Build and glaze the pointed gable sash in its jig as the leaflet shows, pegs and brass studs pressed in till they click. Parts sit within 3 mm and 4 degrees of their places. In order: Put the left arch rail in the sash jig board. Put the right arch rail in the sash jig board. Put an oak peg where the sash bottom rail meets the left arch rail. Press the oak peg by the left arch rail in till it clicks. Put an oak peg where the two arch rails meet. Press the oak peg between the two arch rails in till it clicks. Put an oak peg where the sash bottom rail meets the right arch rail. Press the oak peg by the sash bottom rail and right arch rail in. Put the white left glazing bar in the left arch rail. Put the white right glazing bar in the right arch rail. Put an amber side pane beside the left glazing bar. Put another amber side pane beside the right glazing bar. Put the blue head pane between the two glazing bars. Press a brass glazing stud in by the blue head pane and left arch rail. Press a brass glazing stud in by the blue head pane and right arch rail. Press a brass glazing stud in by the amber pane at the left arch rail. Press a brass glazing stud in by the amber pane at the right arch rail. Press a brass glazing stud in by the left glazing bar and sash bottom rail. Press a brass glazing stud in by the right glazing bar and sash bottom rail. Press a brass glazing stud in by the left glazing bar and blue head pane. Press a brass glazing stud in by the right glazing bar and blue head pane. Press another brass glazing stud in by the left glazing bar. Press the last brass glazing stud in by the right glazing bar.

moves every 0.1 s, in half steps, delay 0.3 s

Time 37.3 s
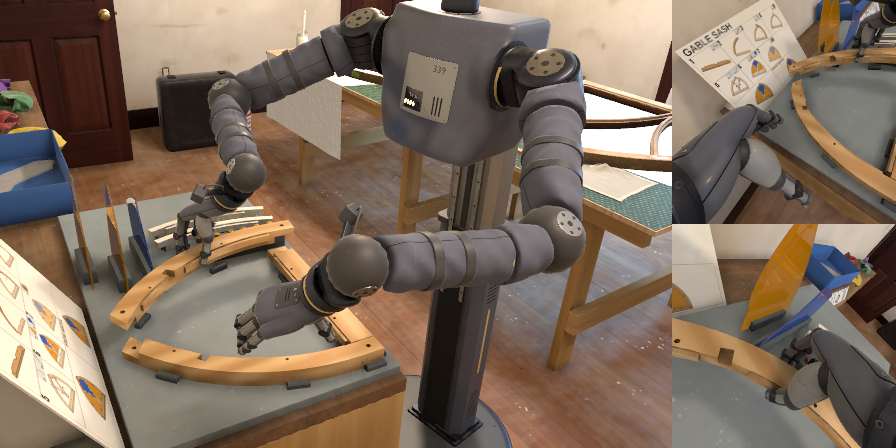C528 R434663522491599486417500556036t518519626i521571626m504570627r490540566l478539559e444606592 L487640432508593537599496487096t515512623i521394624m504394625r487393622l472396602e577604442

R500498500
hold
hold
R500498500500502500500
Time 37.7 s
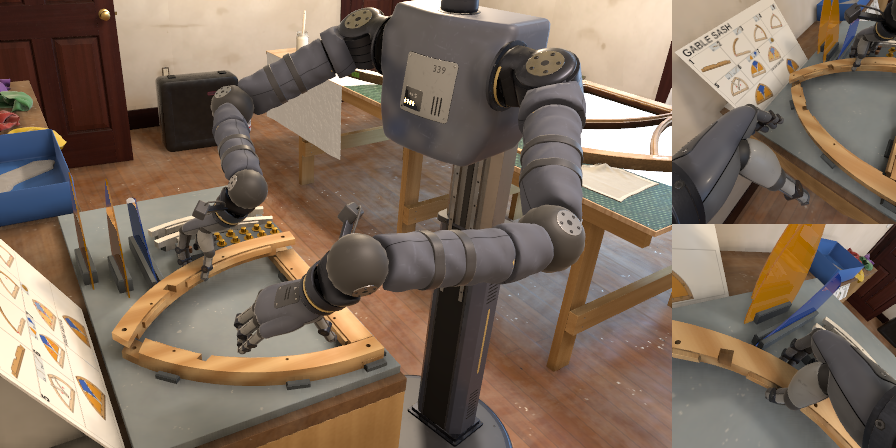C528 R434670521490598486417500556036t518519626i521571627m504570627r490540566l478539559e446608590 L487639432508593537599496487096t515512623i521394624m504394625r487393622l472396602e577604442

R501496502499500498500
R501496502497494500500
R500496503497492500500
R500496506497492500500
R500496503496494498500
R501498502497496500500
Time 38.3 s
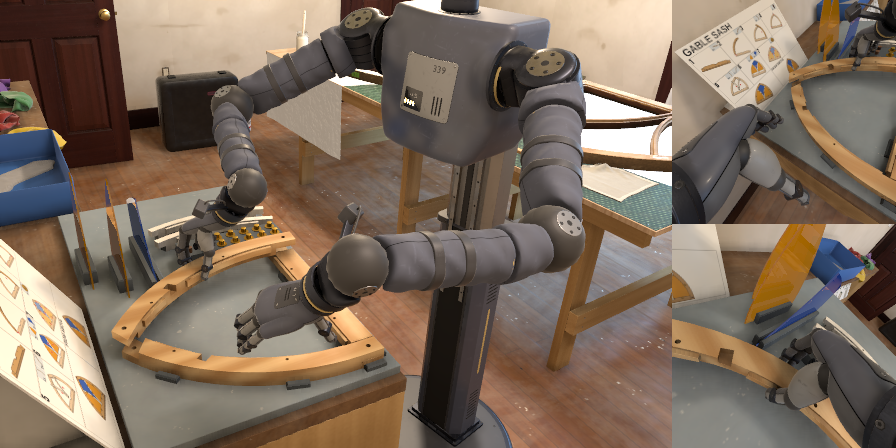C528 R434670520490598485417501555036t518519626i521571627m504569627r490540566l478539559e446608591 L487640432508593537599496487096t515512623i521394624m504394625r487393622l472396602e577604442

hold
hold
hold
R498506501503500497500
